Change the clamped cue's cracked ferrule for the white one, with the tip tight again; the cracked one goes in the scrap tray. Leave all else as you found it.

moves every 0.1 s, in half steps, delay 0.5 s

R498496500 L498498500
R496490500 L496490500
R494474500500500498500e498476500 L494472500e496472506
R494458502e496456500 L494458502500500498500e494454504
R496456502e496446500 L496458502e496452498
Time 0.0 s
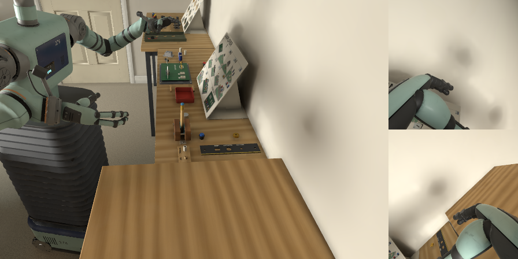C536 R450589393551520583580525445081t513490603i518589604m503590605e340600360 L474586560526510404410539480081t513510603i518411604m503411605e381630613

R498470500e498454500 L498470500e498462498
R502484500500500502500e500470500 L502484500500500502500e500478500
R502498500e502488500 L504498500e502494500
R502500500
hold
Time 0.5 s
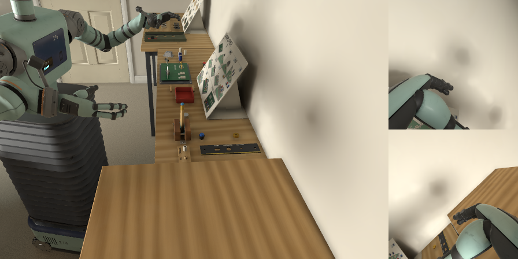C536 R450582393551520584580525445081t513490603i518589604m503590605e339595360 L473579560526509404410540480081t513510603i518411604m503411605e381624614

R496494500
hold
B504497504
B514491514
B526483526
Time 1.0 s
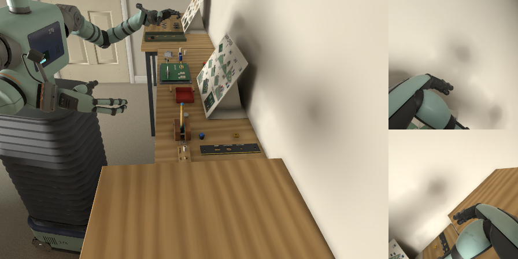C536 R450580393551520584580526445081t513490603i518589604m503590605e339588360 L474577560525510404410539480081t513510603i518411604m503411605e380619614

B537476537
B544472543
B546472545
B543474542
B535478534
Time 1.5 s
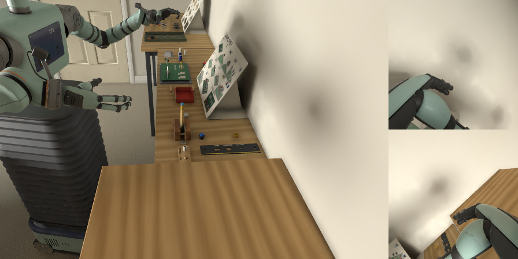C536 R455578395549520585581525447081t513490603i518589604m503590605e344588357 L473576562528509405411540477081t513510603i518411604m503411605e381619612

B523485523
B510494510
hold
hold
hold
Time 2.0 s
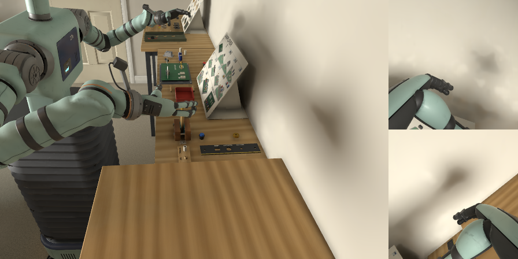C536 R495581394534520592588526461081t513490603i518589604m503590605e387588342 L487577562543510410415539464081t513510603i518411604m503411605e383619600

hold
hold
hold
hold
hold
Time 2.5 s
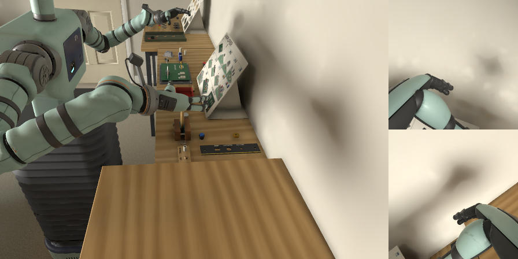C536 R498579397532520593590525464081t513490603i518589604m503590605e398588339 L485576565546509412417540461081t513510603i518411604m503411605e383619597

hold
hold
hold
Li501500500
Li502500500m501500500
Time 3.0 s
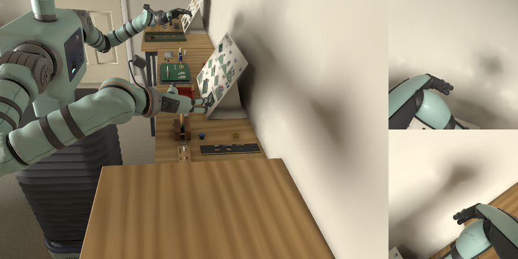C536 R500580396532520593590526464081t513490603i518589604m503590605e398588339 L487577564546510412417539461081t513510603i518411604m503411605e384619597

Lm502500500
hold
hold
hold
hold
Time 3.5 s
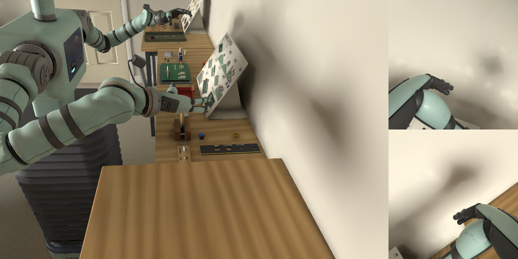C536 R500580396532520593590526464081t513490603i518589604m503590605e398588339 L487577564546510412417539461081t513510603i518411604m503411605e384619597

hold
hold
Ri501500500
Ri502500500m501500500
Rm502500500
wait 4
R497500510497504504500t500502501i500495501m500498500 L495504493505502505500t500498501i500505501m500502500
R495506521493508509500t500507501i500490501m500492500 L493514483511504510500t500493501i500510501m500508500
R492514539485512516500t500512501i500486501m500488500 L488528470518506515500t500488501i500514501m500512500
R492518553480518523500t500512501i500488500m500488500 L486536459525506522500t500488501i500512500m500512500
R492516549483518522500i500489500m500488500 L487534464525506522500i500511500m500512500
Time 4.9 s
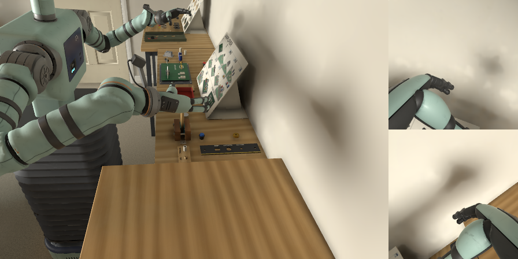C536 R500580396532520593590525464081t513490603i520589604m505590605e398588339 L487577564546510412417539461081t513510603i520411604m505411605e384619597

R494512542485514516500t500505499i500489500m500488500 L490528470522506517500t500495499i500511500m500512500
R494512538488512514500t500503498i500490500m500488500e532428517 L492524471518506515500t500497498i500510500m500512500
R493512529490512515500t500507499i500495500m500495500e538470514 L492522472518506515500t500493499i500505500m500505500
R493512531487514516500t500510500i500497500m500495500 L491526468520506517500t500490500i500503500m500505500
R492520549480518523500t500501500i500498500m500499500 L489536456525508522500t500499500i500502500m500501500
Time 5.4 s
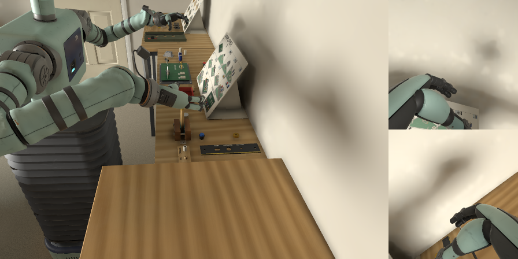C536 R499583404537533587582532453064t513500606i520575606m505578605e401574339 L485584558540526412411533469064t513500606i520425606m505422605e381611601

R494524568477522529500t501512498i500492498m500491498 L486546445532510527500t501488498i500508498m500509498
R494526580475524533500t500503500i500499500m500498500 L488550446534510529500t500497500i500501500m500502500
R491528584471526534500t500505500 L487546451530510527500t500495500e552452502
R489530587468528536500e632454615 L487532466523506522500
R489530587470530538500e611428632 L489520478516504515500
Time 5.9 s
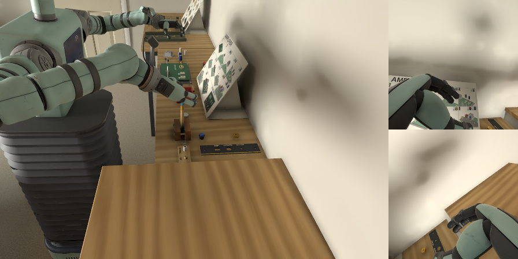C536 R498588414542550576570536438041t513510605i520563606m505565605e412563342 L482593550529548417405523480041t513490605i520437606m505435605e381597607

R489530585470530536500e588426641 L492508489
R489530583468528536500e568436648 L495498495504502501500
R491530582469528534500e549446653
R494534580470528534500e533466655 L498496498500500500500
R495530574475526531500
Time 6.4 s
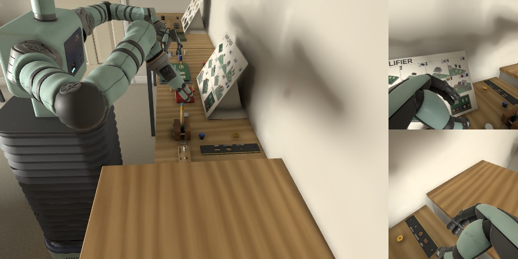C536 R497598435537578550541535415032t513517604i520561606m505561605e450566363 L479606537508574433400503491032t513483604i520439606m505439605e393581608

R494528564480522527500
R495520546485516520500
R498510528490510513500
R498504512
R498500502500502500500
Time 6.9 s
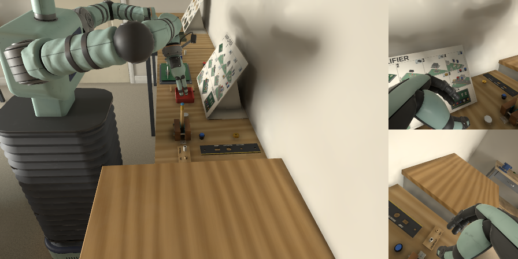C536 R494609457516598515505514401031t513517604i520561606m505562605e467550405 L478608535505577436400500493031t513483604i520439606m505439605e395581608

hold
hold
hold
hold
R497496495
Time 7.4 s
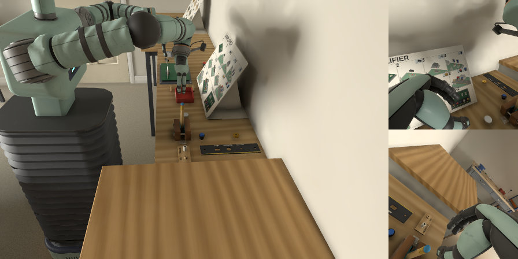C536 R493614469500600500490500400031t513517604i520561606m505562605e467551427 L478608535505577436400500493031t513483604i520439606m505439605e395581608

R497494495 L497494495
R497494495
L496496497
hold
hold
R498504502500522500500
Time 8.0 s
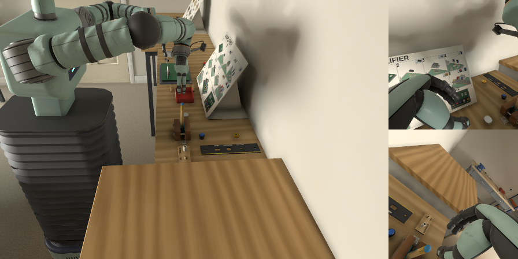C536 R493614469500600500489500401031t513517604i520561606m505562605e467552427 L478608535505577436400500493031t513483604i520439606m505439605e395581608

R499512504500550500500
R500518502500576500500
R498520500500598500500e507542507
R498520498502608500500e512550490
R499520496502608498500e516566464
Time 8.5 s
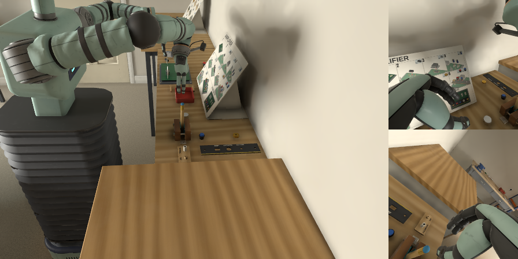C536 R493614469500600500487500401031t513517604i520561606m505562605e467551427 L478608535505577436400500493031t513483604i520439606m505439605e395581608

R497518495500608500500e512578447
R497518495500608500500e506590434
R497518495500608500500
R497518495500610500500
R496516497500610500500
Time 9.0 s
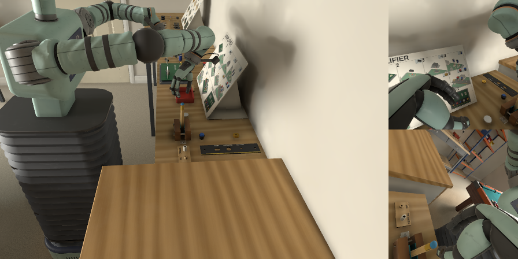C536 R493620470500600500417500445031t513517604i520561606m505562605e469562428 L478608535505577436400500493031t513483604i520439606m505439605e395581608

R496514497500610500500e463608438
R496512497500610500500e453604450
R498510498500610500500e447596462
R496508497502608500500
R496508497502608500500
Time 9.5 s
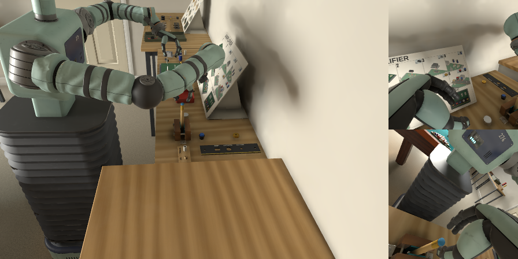C536 R493625469500600500410500544031t513517604i520561606m505562605e469587409 L478608535505577436400500493031t513483604i520439606m505439605e395580608

R498506500500610500500e461546480
R498504500500602500500
R496500499502562500500
R498498500502520500500
hold
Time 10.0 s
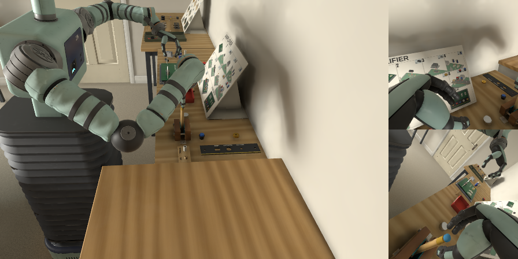C536 R493629469500600500494500600031t513517604i520561606m505562605e457614396 L478608535505577436400500493031t513483604i520439606m505439605e395581608

R498498498500500500500
hold
R496498499t500502500i500496500m500497500
R496500501t500504500i500494500m500495500
R498502502t500504500i500494500m500495500
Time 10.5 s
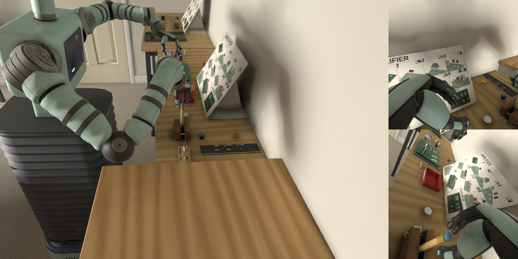C536 R493630469500600500551500586031t513517604i520561606m505562605e450622393 L478608535505577436400500493031t513483604i520439606m505439605e395581608

R498502500t500504500i500494500m500495500
Rt499504500i500494500m500495500
Rt499504500i500494500m500495500
Rt500504500i500494500m500495500
Rt500505500i500493500m500495500
Rt500505500i500499499m500495500
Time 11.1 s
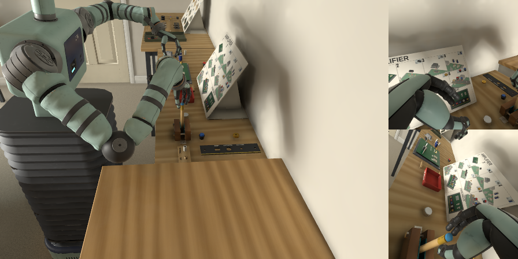C536 R493631469500600500551500586024t513520604i520556606m505557605e450622393 L478608535505577436400500493031t513483604i520439606m505439605e395581608

R498498498t500505500m500500499
Rt500505500
Rt500503499i500496499m500497499
Rt501510496i499491498m500492497
Rt501513495i498489497m500490497
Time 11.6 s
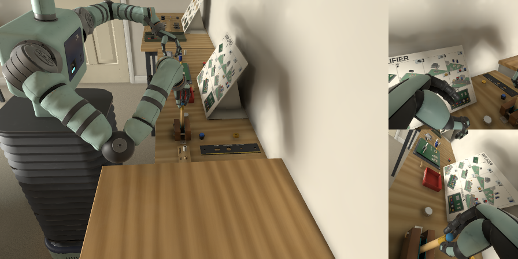C536 R493631470500600500551500586011t513526605i520549606m505551606e450622393 L478608535505577436400500493031t513483604i520439606m505439605e395581608

Ri498491497
hold
R498496498500494500500
R498496498500486500500t501513495
R498498498500476500500
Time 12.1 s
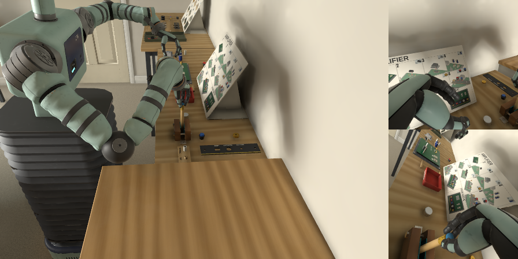C536 R493631469500600500551500586006t513530604i521548606m505550605e450622393 L478608535505577436400500493031t513483604i520439606m505439605e395581608

R498498498500462500500
R498498498500434500500
R498498498500408500500
R498496498500396500500t500514495m499492496
R498496498500394500500t500516494m499491496
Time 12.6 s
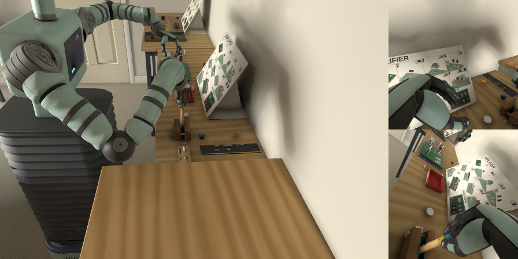C536 R493631470500600500545500590004t513530604i521546605m506548606e450622393 L478608535505577436400500493031t513483604i520439606m505439605e395581608

R498496498500394500500t500518493i497492497m499490495e550424544
R498496500500392500500t500519492
R498496500500392500500
R498496500500394500500
R498496502500394498500
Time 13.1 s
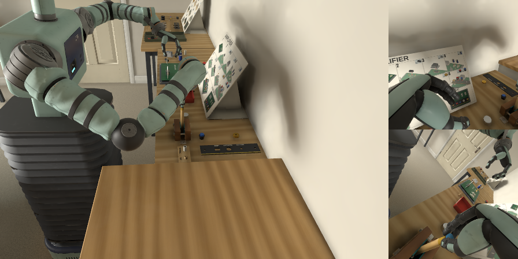C536 R493631469500600499469501595004t514530604i521545605m505548605e458611394 L478608535505577436400500493031t513483604i520439606m505439605e395581608

R498496502500394498500
R496496501500392498500
R496496501500392498500
R496496501498392500500t498518492
R494496501498392500500e490458541
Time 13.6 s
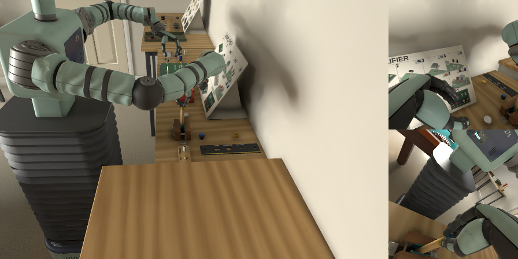C536 R493631469499600500403499524003t514531604i519545605m505548605e469588410 L478608535505577436400500493031t513483604i520439606m505439605e395580608

R494498499500390498500
R494498499500392498500
R492496499500392500500
R492496499500390500500
R492498497500390498500e501470470
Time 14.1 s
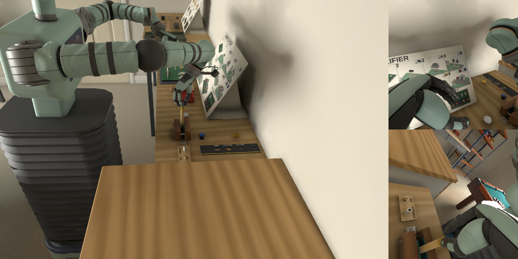C536 R493631470500600500429500430003t515531604i520545605m505548605e470569430 L478608535505577436400500493031t513483604i520439606m505439605e395580608

R492498497500392500500e501474454
R492496497500392500500t497518492e500476445
R494498497502392500500
R495498495502392500500
R493496495502392500500
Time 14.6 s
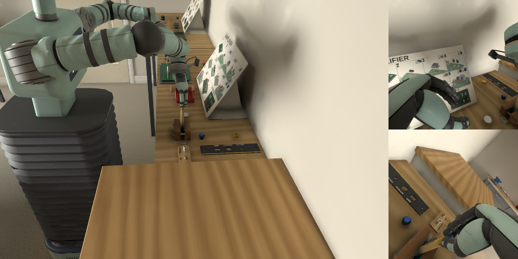C536 R493631470500600500523500403003t514531604i520545605m505548605e468557430 L478608535505577436400500493031t513483604i520439606m505439605e395580608

R495498495502392500500
R495498495502392502500
R495496495502392502500
R495498495502398500500
R497496495504436499500
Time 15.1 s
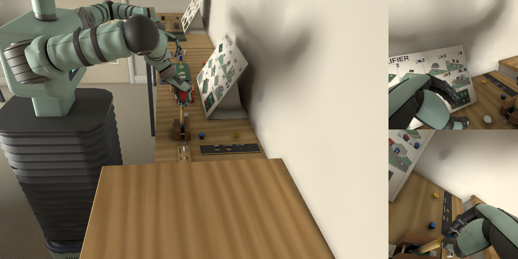C536 R493631470500600499595500469004t514530604i519545605m505547605e468551414 L478608535505577436400500493031t513483604i520439606m505439605e395581608

Rt496518493m499492496
R496496497502494500500
hold
hold
R499498496502506500500t497514495i499492497m500494497
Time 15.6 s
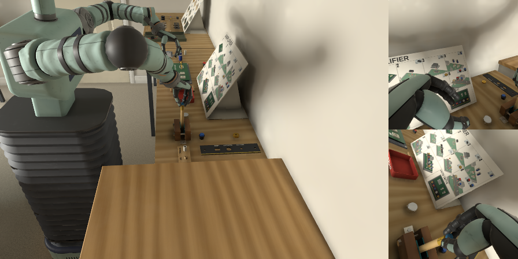C536 R493631470500600499581501559004t514530604i520547606m505547605e464551392 L478608535505577436400500493031t513483604i520439606m505439605e395581608

R498498498500514500500t499505498i500497499m500498499
R498498498500524500500t500499500i500501500m500501500
R496498497502538500500t500499500m500502500
R496498497502566500500t500498500i499502500m500502500
R496498499500592500500i499502499m500503500
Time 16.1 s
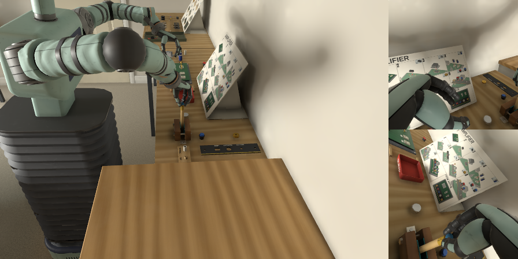C536 R493631470500600500578500563004t513531604i520546606m504547605e463552390 L478608535505577436400500493031t513483604i520439606m505439605e395581608

R496498501500604498500t500496499i499503499m500504500
R493496503500606498500
R493496503500606500500t500497499
R496498501498606500500t500500501i500503500
R496498499498606500500i500502500m501501500
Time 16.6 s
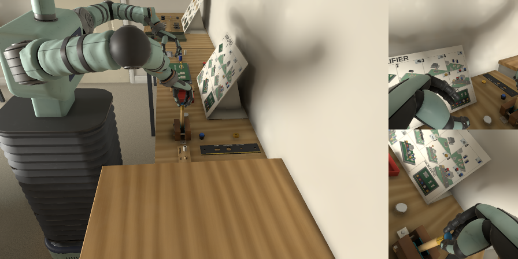C536 R493631469499600500597501523009t513528604i521550606m504549605e465552395 L478608535505577436400500493031t513483604i520439606m505439605e395581608

R498498500500606500500i500501500
R498498500500606500500e503540549
R496498499500606500500t499500500
R498498498500604500500
R498498498500604500500
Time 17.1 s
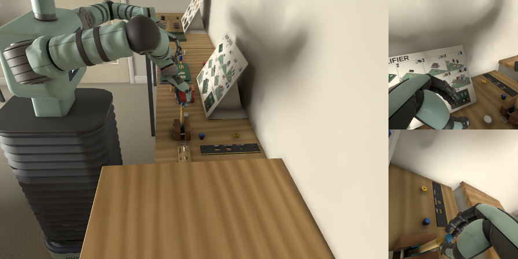C536 R493631470500600500570500429016t513524604i520553605m504553605e468552419 L478608535505577436400500493031t513483604i520439606m505439605e395581608

R498498498500604498500
R499498496500606498500
R499498496500604500500
R499498496500604500500e508558459
R499498496500606500500
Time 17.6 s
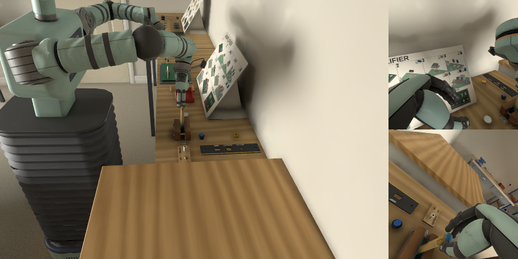C536 R493631470500600500475500403016t513525605i520554605m505553605e469561431 L478608535505577436400500493031t513483604i520439606m505439605e395581608

R497498495500606500500
R497498495500606500500
R497498495500606500500e482588422
R496498497500606500500
R498498498500608500500
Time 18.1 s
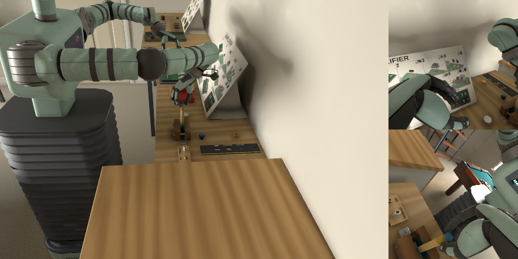C536 R493631470500600500404500471016t512525605i520554605m505553605e470574426 L478608535505577436400500493031t513483604i520439606m505439605e395581608

R498496498500608500500
R496496497502606500500e450584458
R496498497502606500500
R496498499500600500500
R498496500502562500500
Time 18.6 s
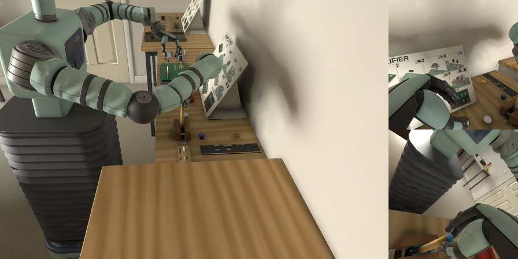C536 R493631470500600499425501566016t512525605i520554605m505553605e467596404 L478608535505577436400500493031t513483604i520439606m505439605e395580608

R498496500502520500500
hold
hold
R496498497500496500500t500503500i500497500m500498500
R496498497500494500500t500506500i500495500m500496500
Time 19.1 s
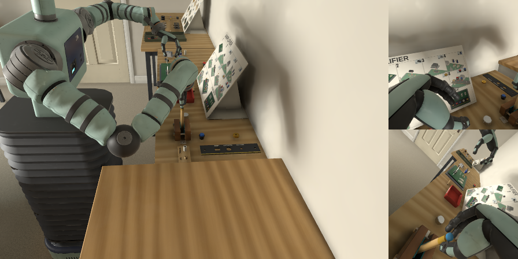C536 R493631469500600500511500599016t512525605i520554605m505553605e454616393 L478608535505577436400500493031t513483604i520439606m505439605e395581608

R498498500500494500500i500495500m500496500
R498496500500492500500t500505500i500495500m500495500
R498496498500480500500t500501500i500495500m500495500
R498498498500462500500t500502499i500498500m501500500
R498498498500432500500t501508497i499497498m500498498e529462519
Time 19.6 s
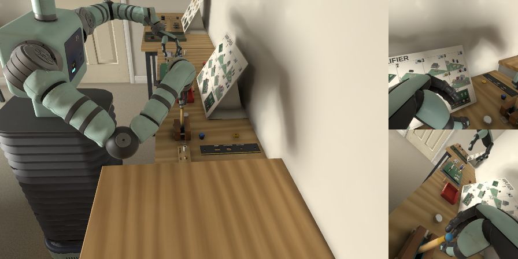C536 R493631469500600500513500599014t513526605i520552605m505552605e453618393 L478608535505577436400500493031t513483604i520439606m505439605e395581608

R498498498500406500500t501514495i499495497m500496497
R498498500500396500500t501517494i499493497m499493497
R498496500500394500500i499494498
R498496500500394500500
R498496502500392500500t500515495
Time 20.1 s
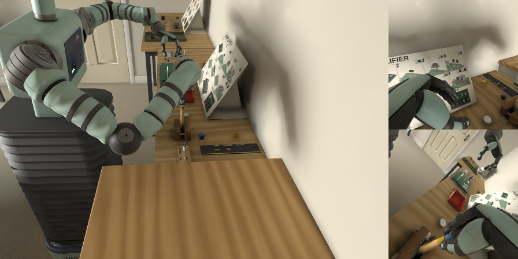C536 R493631470500600500489500599007t513529605i520548606m505549606e455615393 L478608535505577436400500493031t513483604i520439606m505439605e395581608

R496496501500392498500
R496496501500392498500
R496496501498392498500
R494496501498392498500
R494496499498392500500e491454559
